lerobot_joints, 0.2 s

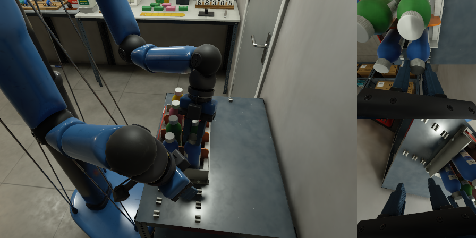R joints 29 -4 124 26 -109 -60, 416 -300 1054, 32 29 -90, -67 75 0, 46. L joints -37 19 92 22 -101 -62, 427 -144 1032, -10 -37 -92, 97 -26 0, 28. Torso joints 829. Base. Camera 442 -555 1517, -9 71 -70, 99 12 -2
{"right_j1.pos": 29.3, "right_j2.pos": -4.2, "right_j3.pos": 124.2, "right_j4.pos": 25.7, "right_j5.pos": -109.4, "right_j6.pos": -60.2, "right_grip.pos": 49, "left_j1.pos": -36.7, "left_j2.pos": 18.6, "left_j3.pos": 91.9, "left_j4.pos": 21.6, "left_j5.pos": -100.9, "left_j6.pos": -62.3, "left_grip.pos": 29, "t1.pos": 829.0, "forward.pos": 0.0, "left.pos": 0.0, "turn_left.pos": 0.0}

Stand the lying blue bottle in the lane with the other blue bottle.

{"right_j1.pos": 29.4, "right_j2.pos": -4.2, "right_j3.pos": 124.2, "right_j4.pos": 25.7, "right_j5.pos": -109.4, "right_j6.pos": -60.2, "right_grip.pos": 49, "left_j1.pos": -36.7, "left_j2.pos": 18.6, "left_j3.pos": 91.5, "left_j4.pos": 21.7, "left_j5.pos": -100.6, "left_j6.pos": -62.5, "left_grip.pos": 49, "t1.pos": 829.1, "forward.pos": 0.1, "left.pos": 0.0, "turn_left.pos": 0.0}
